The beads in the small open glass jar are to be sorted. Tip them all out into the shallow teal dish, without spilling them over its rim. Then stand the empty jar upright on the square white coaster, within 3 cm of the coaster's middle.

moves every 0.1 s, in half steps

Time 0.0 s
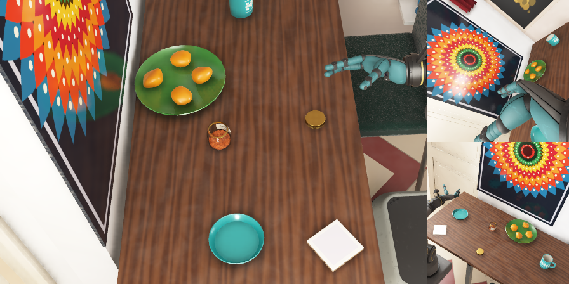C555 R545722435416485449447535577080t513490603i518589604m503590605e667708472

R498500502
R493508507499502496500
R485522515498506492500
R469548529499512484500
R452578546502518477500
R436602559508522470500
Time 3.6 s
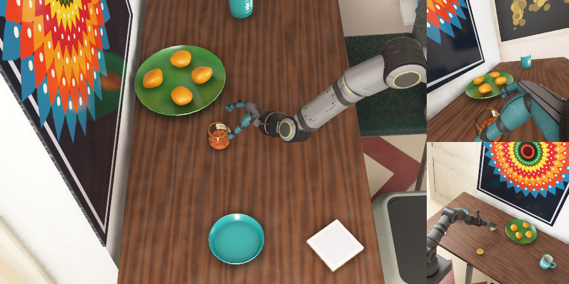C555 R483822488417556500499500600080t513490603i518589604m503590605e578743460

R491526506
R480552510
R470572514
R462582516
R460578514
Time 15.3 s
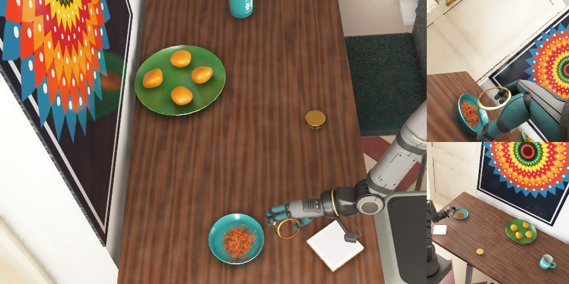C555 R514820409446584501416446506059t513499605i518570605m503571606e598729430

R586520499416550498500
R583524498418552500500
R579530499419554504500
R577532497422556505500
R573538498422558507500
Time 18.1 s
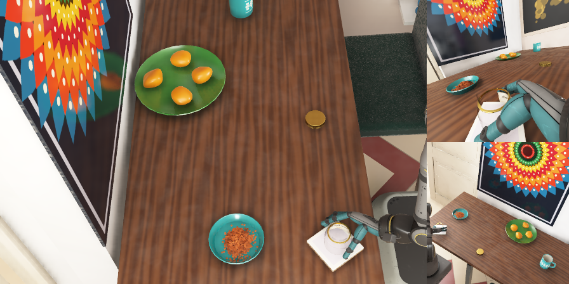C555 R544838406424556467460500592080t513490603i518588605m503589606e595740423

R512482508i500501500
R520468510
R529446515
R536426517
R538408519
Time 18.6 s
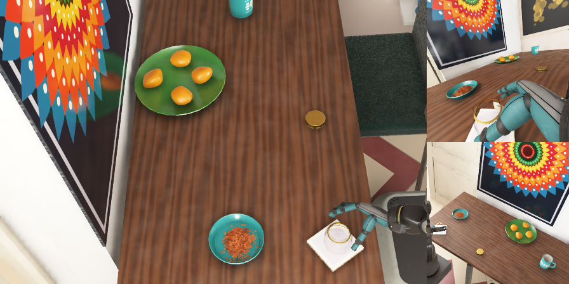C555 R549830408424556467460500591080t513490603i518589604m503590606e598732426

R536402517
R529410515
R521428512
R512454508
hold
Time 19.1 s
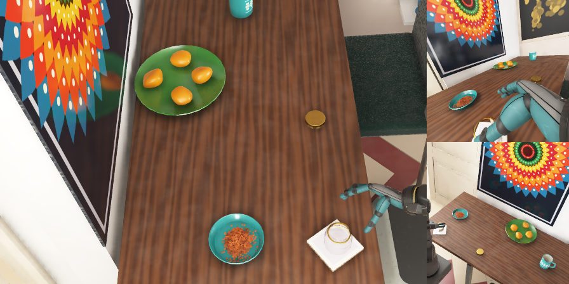C555 R555813411424556467460500591080t513490603i518589604m503590606e607718434

hold
hold
hold
hold
hold
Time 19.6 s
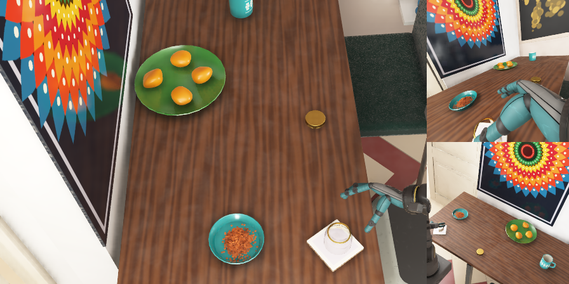C555 R555813411424556467460500592080t513490603i518589604m503590606e608718435

hold
hold
hold
hold
hold
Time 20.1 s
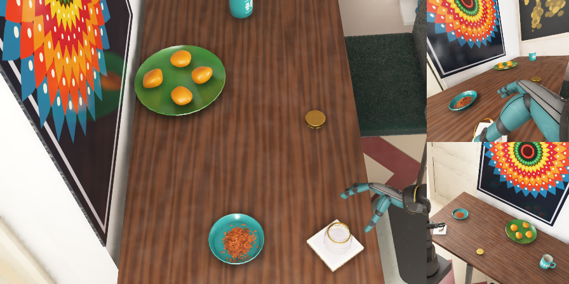C555 R555813411424556467460500592080t513490603i518589604m503590606e608718435

done
